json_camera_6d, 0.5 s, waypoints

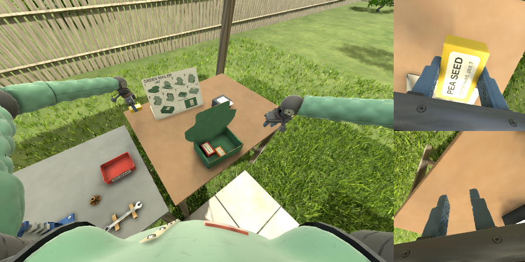R 416 -36 783, 0 36 93, -100 0 0, 30. L -459 -170 998, 10 58 81, -50 -67 55, 49. Base. Head 0 50. Camera 755, 0 -64 -77
{"right": {"position": [0.416, -0.036, 0.783], "rotation": [0.001, 0.931, -0.364, -1.000, 0.000, -0.003], "gripper": 0.030}, "left": {"position": [-0.459, -0.170, 0.998], "rotation": [-0.862, 0.454, -0.225, -0.497, -0.672, 0.549], "gripper": 0.049}, "base": [0.000, 0.000, 0.000], "head": [0.000, 0.871]}

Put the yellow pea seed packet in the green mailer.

{"right": {"position": [0.417, -0.036, 0.785], "rotation": [0.001, 0.931, -0.365, -1.000, 0.000, -0.002], "gripper": 0.030}, "left": {"position": [-0.432, -0.157, 0.945], "rotation": [-0.856, 0.463, -0.229, -0.505, -0.661, 0.554], "gripper": 0.047}, "base": [0.000, 0.000, 0.000], "head": [0.001, 0.870]}
